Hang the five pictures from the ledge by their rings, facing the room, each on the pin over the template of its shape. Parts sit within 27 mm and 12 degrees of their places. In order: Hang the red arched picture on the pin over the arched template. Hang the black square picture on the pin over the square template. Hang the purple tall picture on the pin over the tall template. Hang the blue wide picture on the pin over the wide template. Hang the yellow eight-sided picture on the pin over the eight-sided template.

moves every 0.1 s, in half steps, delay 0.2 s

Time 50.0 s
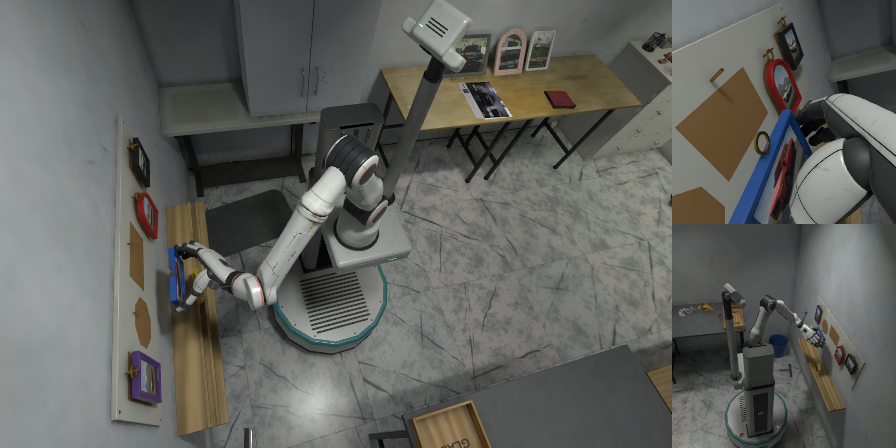C558 R415761358419555477473500596136t521481672i530662668m506661672r482656669l460654641e534661399

R469442539499504502500
R477456527t500529504
R487474514
hold
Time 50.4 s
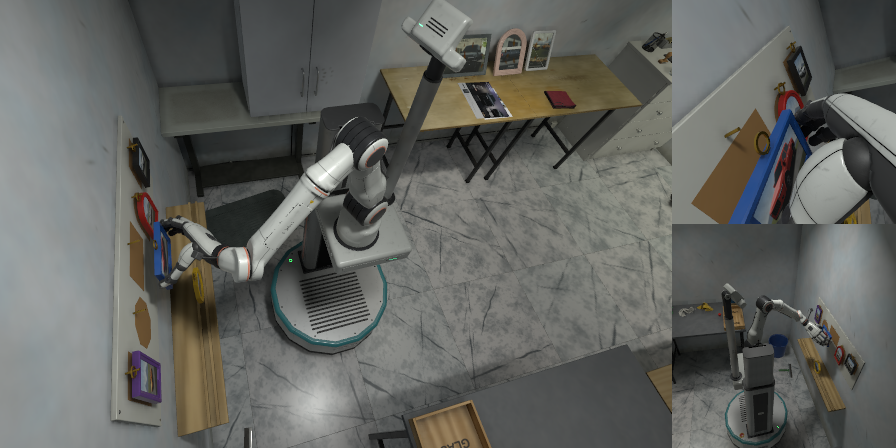C558 R407747368419555478474501596136t521481672i530662668m506661672r483656669l460654641e537659406

R500496500
Rm500481504
hold
R497498497
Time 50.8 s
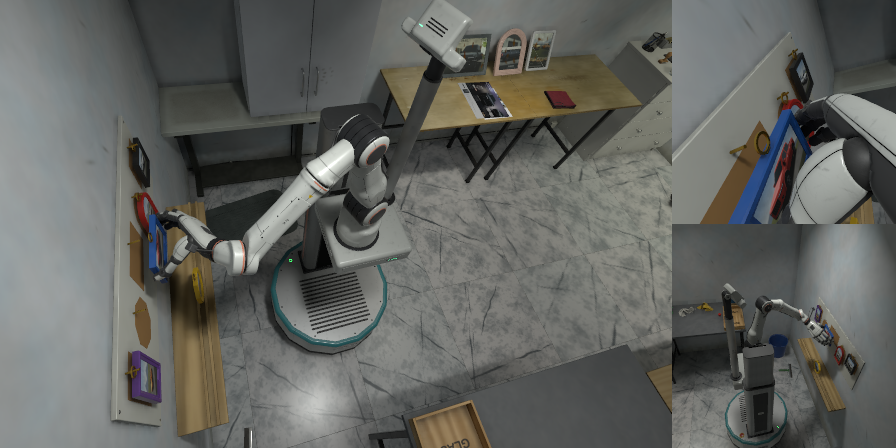C558 R406745369419554478474500597136t521481672i530662668m506661672r483656669l460654641e537659406

R487498494
R477500492
R476502491
R476502491
